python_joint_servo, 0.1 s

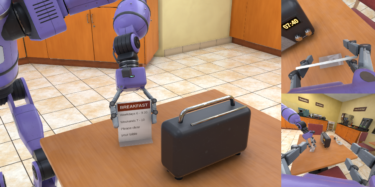R joints 47 60 10 131 -82 48 -16, 541 -73 320, 41 90 -15, 91 -42 -2, 128. L joints -48 111 61 118 -106 31 31, 573 327 78, 52 -19 -83, -35 -94 0, 104. Torso joints 313. Camera 1328 -63 553, -80 44 -41, 49 87 -3
right.servo_j([0.823, 1.053, 0.174, 2.286, -1.426, 0.830, -0.272])
right.gripper.move(0.128)
left.servo_j([-0.841, 1.937, 1.060, 2.062, -1.857, 0.548, 0.547])
left.gripper.move(0.104)
torso.move(0.313)

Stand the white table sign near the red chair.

right.servo_j([0.822, 1.054, 0.175, 2.286, -1.426, 0.830, -0.272])
left.servo_j([-0.823, 1.922, 1.072, 2.069, -1.827, 0.575, 0.521])
left.gripper.move(0.095)
